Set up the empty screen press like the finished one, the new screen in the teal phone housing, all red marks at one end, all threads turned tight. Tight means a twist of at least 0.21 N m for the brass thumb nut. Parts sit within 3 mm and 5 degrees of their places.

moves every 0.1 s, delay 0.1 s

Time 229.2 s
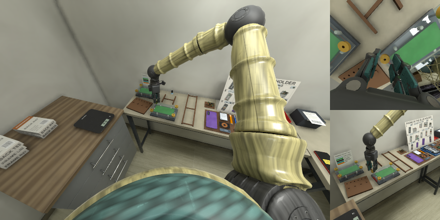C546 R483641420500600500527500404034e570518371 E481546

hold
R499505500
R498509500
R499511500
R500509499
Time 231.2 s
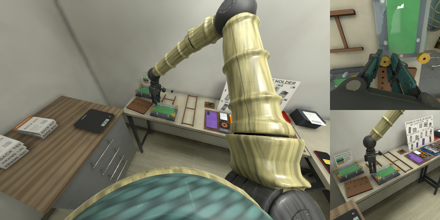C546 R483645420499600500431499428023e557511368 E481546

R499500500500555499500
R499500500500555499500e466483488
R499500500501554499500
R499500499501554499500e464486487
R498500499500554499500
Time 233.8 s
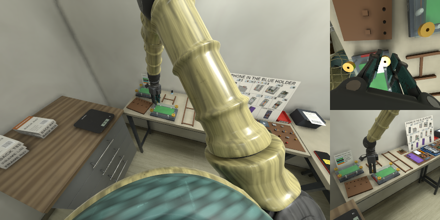C546 R483645421500600501569499572023e499497344 E481546

hold
hold
hold
R502496500500498500500
R503487499500497500500e510490497
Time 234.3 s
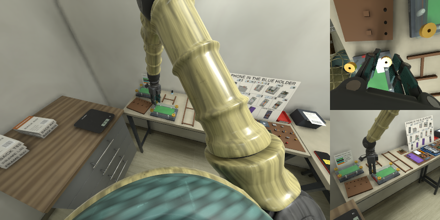C546 R483645420500600500570500572034e499497344 E481546

R515484494500491500500e522483497
R536489488500479500500e537480501
R551495485500470501500
R557499483499467501500
R558500482499466500500
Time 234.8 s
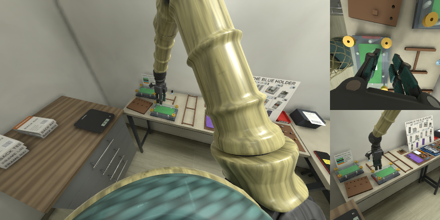C546 R496640416500600501547500588034e515489345 E481546

R555500482500467500500
R545500485500473500500
R532502490500481499500e535496502
R518503495500489499500e520499502
R507501498e506500501
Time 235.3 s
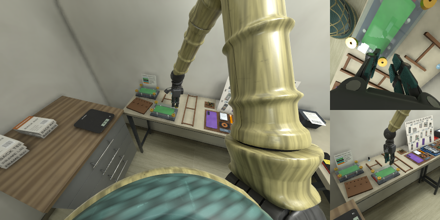C546 R522641408499600501495499600034e542483347 E481546

R501499499
hold
hold
R500505501
R500510501
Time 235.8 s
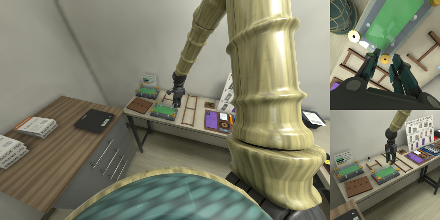C546 R524641408500600500492500600034e544483347 E481546

R500511501
R500509500
R500505500
R500502500500499500500
R500500500
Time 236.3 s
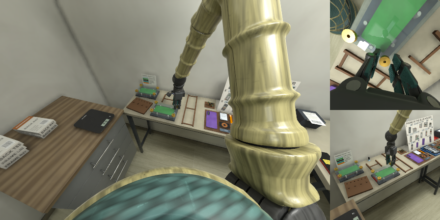C546 R524646408500600500492500600034e542486350 E481546

R500500499500500500481
hold
hold
hold
R500499501500502500500
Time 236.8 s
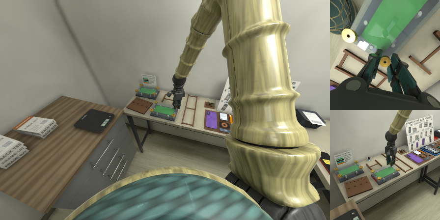C546 R524646408500600500492500600025e543486350 E481546

R499499500500516500500
R499499500500531500500
R499499500500539499500e474499495
R499499500500540499500
R499499500500540500500
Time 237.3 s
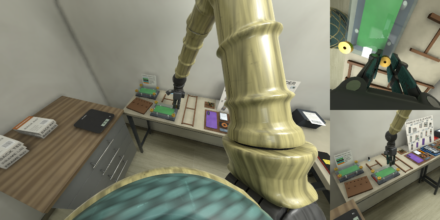C546 R524646408500600500529500596023e536486349 E481546

R499499500500538500500
R499499500500524499500
R499500500500509499500
hold
hold
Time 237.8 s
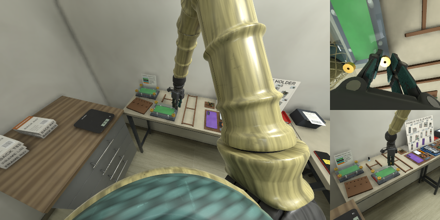C546 R525646408500600500571500570023e525486347 E481546

R499500500500501500511
R499498500
R498491500500499500500
R495485501500496500500
R481486505500486500500
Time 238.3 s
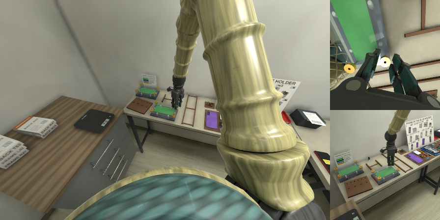C546 R524645408500600500572500570034e525485345 E481546

R466491510500475500500e500500500
R458497514500468500500e500505505
R456499515500465501500e497509508
R455500514500465501500e496511509
R455499514500465501500
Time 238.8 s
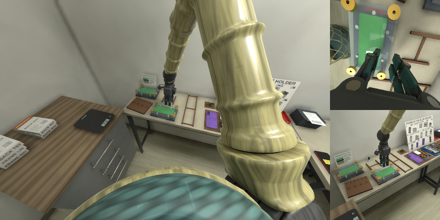C546 R507640413500600500533500594034e523486346 E481546

R456499514500466501500
R461500513500470501500
R470502509500477501500
R481502506500485500500
R491501502501493500500
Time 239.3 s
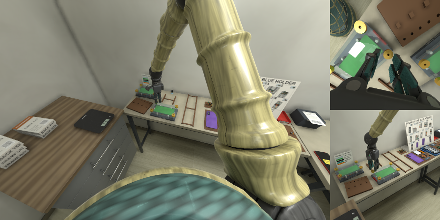C546 R485640420500600499477501597034e521493351 E481546

R497500500
hold
R500500500
R500501500
R500505500
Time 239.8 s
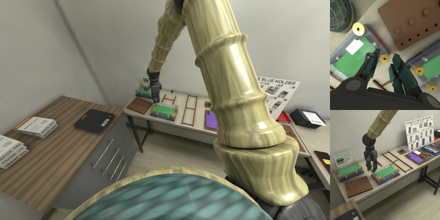C546 R483641421500600500470500596034e520494351 E481546

R501508499
R500510499
R500510499
R500506500
hold
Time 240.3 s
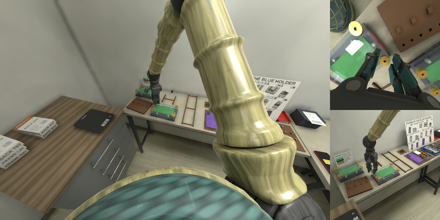C546 R483645420500600500471500596034e519496353 E481546

hold
R500500499500500500481
hold
hold
hold
